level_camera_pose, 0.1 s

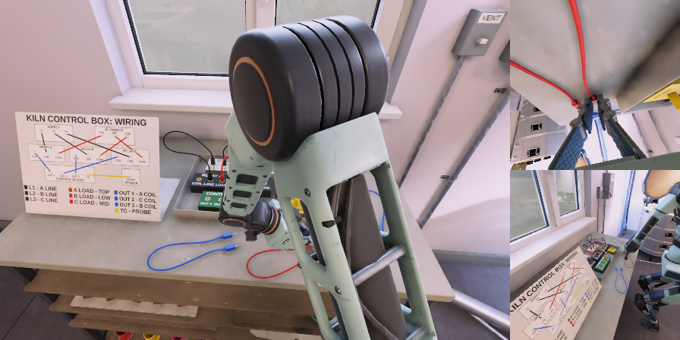R 166 566 396, 73 66 18, -25 1 97, 11. Base. Camera 589, 0 63 77, 100 0 0
R541641349573566518475501597011 B500500500

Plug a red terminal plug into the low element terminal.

R541637349573566518475501597000
